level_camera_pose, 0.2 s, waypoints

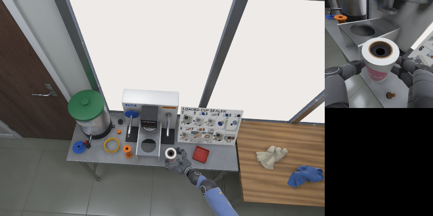R 98 1436 468, -48 56 67, 76 -12 64, 64, tips 0 -43 172, 15 43 176, -15 42 175. Base. Camera 1550, 2 86 50, 100 -3 0
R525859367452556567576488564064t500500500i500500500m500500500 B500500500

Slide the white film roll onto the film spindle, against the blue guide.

R520845357451552570560462570049t500519495i500485497m500486497
